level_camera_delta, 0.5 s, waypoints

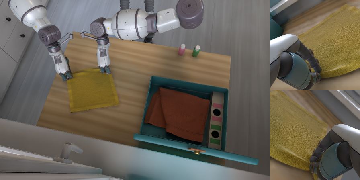R -428 1090 545, 0 100 -1, 17 -1 -99, 0, tips 23 53 151, 30 71 154, 7 66 152. L -215 1089 578, 0 100 0, -17 0 99, 0, tips 24 -52 151, 33 -70 154, 6 -66 152. Camera 1873, -4 93 37, 100 4 0

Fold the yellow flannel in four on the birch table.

R505455483501499500500t503527488i499477490m500494497 L505453481500500500500t502472487i496522490m500505497
